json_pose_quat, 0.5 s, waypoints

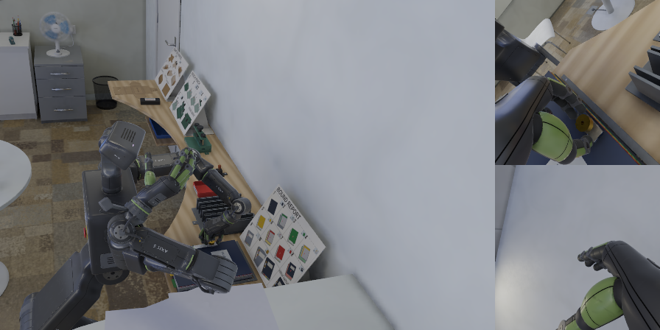R 139 -299 1512, 32 76 56, 75 -56 34, 96, tips 15 -12 123, 21 106 124, 4 106 125, -13 107 122, -28 104 102. L 422 98 853, 1 0 -100, 95 -32 1, 31, tips 15 -24 124, 24 -70 125, 6 -70 125, -10 -40 66, -21 -39 59. Base. Camera -91 -1352 2117, 35 80 -50, 93 -34 10
{"right": {"position": [0.139, -0.299, 1.512], "rotation": [0.325, -0.327, -0.335, -0.822], "gripper": 0.096, "thumb": [0.015, -0.012, 0.123], "index": [0.021, 0.106, 0.124], "middle": [0.004, 0.106, 0.125], "ring": [-0.013, 0.107, 0.122], "little": [-0.028, 0.104, 0.102]}, "left": {"position": [0.422, 0.098, 0.853], "rotation": [0.004, 0.811, 0.585, 0.004], "gripper": 0.031, "thumb": [0.015, -0.024, 0.124], "index": [0.024, -0.070, 0.125], "middle": [0.006, -0.070, 0.125], "ring": [-0.010, -0.040, 0.066], "little": [-0.021, -0.039, 0.059]}, "base": [0.000, 0.000, 0.000]}

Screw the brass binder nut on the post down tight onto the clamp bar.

{"right": {"position": [0.140, -0.298, 1.511], "rotation": [0.325, -0.327, -0.336, -0.821]}, "left": {"position": [0.422, 0.100, 0.852], "rotation": [0.002, 0.638, 0.770, 0.000], "gripper": 0.020, "thumb": [0.015, -0.030, 0.125], "index": [0.024, -0.066, 0.125], "middle": [0.006, -0.062, 0.126], "ring": [-0.010, -0.040, 0.065], "little": [-0.021, -0.040, 0.059]}}
